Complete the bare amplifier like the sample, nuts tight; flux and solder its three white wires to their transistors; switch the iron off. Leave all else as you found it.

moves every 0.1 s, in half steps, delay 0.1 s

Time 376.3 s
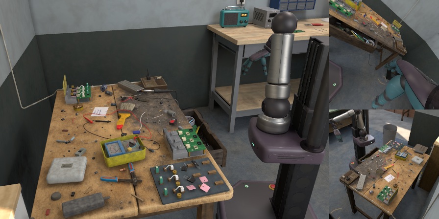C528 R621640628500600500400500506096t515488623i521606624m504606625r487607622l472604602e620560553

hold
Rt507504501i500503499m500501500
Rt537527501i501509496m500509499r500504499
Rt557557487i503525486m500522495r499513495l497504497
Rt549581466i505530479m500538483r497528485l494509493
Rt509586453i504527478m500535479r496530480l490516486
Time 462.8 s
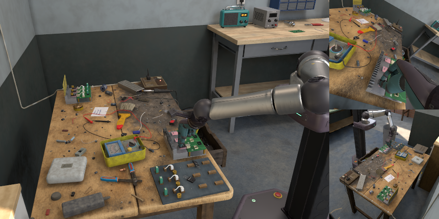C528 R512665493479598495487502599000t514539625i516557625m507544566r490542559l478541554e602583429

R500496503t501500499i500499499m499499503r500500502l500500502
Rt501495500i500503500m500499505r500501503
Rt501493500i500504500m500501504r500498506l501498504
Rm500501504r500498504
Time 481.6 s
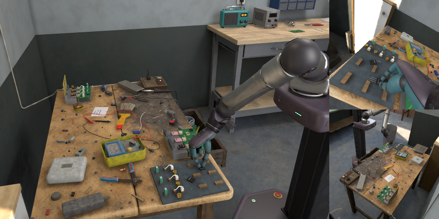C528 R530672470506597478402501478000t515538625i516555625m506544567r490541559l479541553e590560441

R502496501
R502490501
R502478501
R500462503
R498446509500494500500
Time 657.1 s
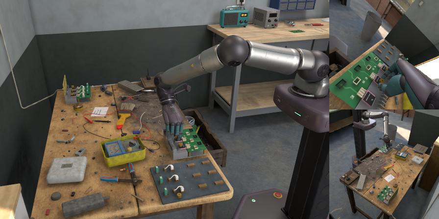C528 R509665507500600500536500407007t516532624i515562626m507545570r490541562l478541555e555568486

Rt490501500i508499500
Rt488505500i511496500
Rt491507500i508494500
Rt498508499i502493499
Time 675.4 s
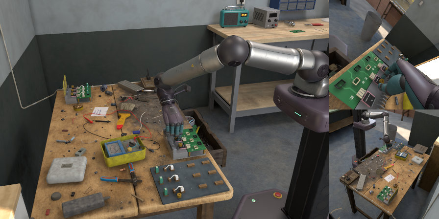C528 R509665507500600500536500407005t515533625i516560626m507544574r490540566l478539559e555568486

Rt500506498i500497499
Rt501512497i501494498m500500499r500500498l501500499
Rt501516495i501490496m500500497r500500497l501500497
Rt502514496
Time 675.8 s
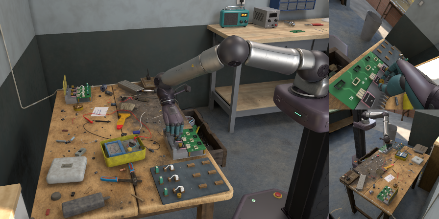C528 R509665506500600500536500407003t515533625i516558626m507544574r490540566l479539559e555568485

Ri502489496m500500497r500500497l501500497
Rm500500497r500500497
Rm500500497l500500498
Rm500500497r500500497l500500498
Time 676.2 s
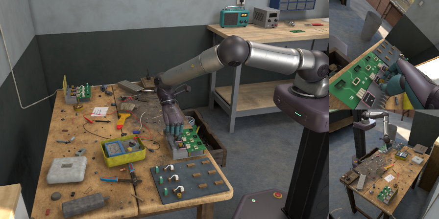C528 R509665506500600500536500407002t515534624i516558625m507544570r491540562l479539556e555568486

R502498501
Rm500500497r499501497l500501498
hold
Rm500500497
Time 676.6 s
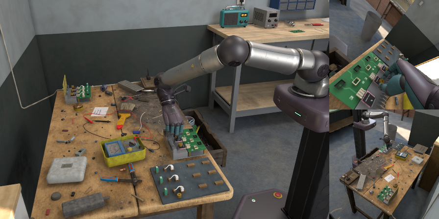C528 R509665506500600500536500407002t515534624i516558625m507544566r491540559l479539553e555568486

Rm500501498r500501499l500501499
hold
hold
Rt503513496m500500499r500501499l500501499
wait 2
Rt501507498i501493498m500500501r500499501l500499501
Rt499496500i500504500m500500503r500499502l500499502
Rt498495500i501504500r500499503l501499502
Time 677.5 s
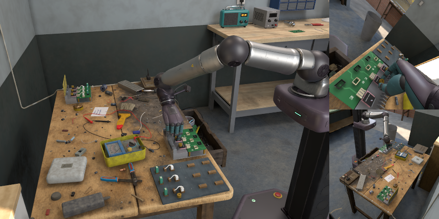C528 R509665506500600500536500407003t515533624i517558626m507545563r490541557l478541552e555568486

Rt495497500i505503500m500500503r500500503l501500502
Rt491501500i509499500m500500502l501500502
Rt490505500i510495500m500500502r500500502
Rt493507500i507494500m500500502l500500501
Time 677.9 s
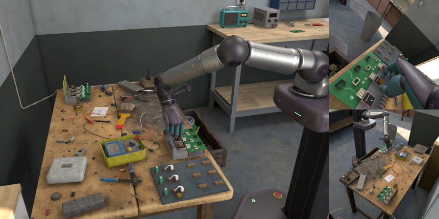C528 R509665506500600500536500407007t508530625i524561626m507545567r490541560l479541554e555568486

Rt500508500i501493499r500500501l500500501
Rt506510499i495490497r500500501
Rt510511498i493487496m500500501
Rt510506499i495492497l500500501
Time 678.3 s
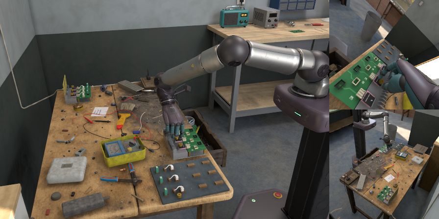C528 R509665506500600500536500407000t505539625i526553625m507545568r490541562l478541555e555568486

Rt510506499r500500501
Rt511507499
Rt511508498i496492497
Rt512508497i496491496
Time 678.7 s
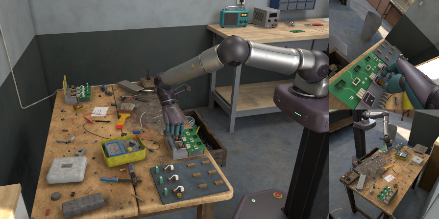C528 R509665506500600500536500407000t506538625i524554625m507545569r490541563l478541556e555568486

Rt512509497i495491496m500500501
Rt512510496
hold
Rt511513496
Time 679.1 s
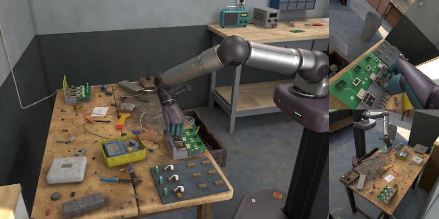C528 R509665506500600500536500407000t508535624i519556626m507545570r490541563l478541556e555568486

Rt507511497i500490496
Rt506504499i499497498
Rt507496500i498504500
Rt507495500i499505500
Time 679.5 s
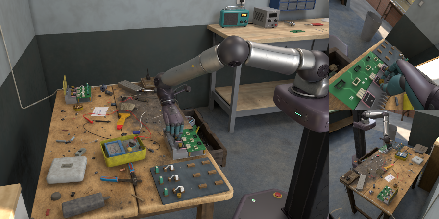C528 R509665506500600500536500407003t511534624i516558625m507545570r490541563l478541556e555568486

Rt504496500i499504500
Rt500498500i500502500
Rt498499500i501501500
hold
Rt500501500i499500500m500500501r500500501l500500501
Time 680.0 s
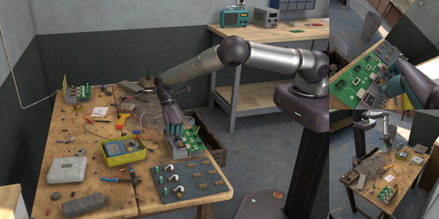C528 R509665507500600500536500407010t516529624i516562625m507545570r490541563l478541556e555568486

Rt500501500i499501500m499499503r500500502l500500502
Ri499501500m499500502
Rt499505500i500495500m500499503r500500503l501499502
hold
Rt500504500i501494500
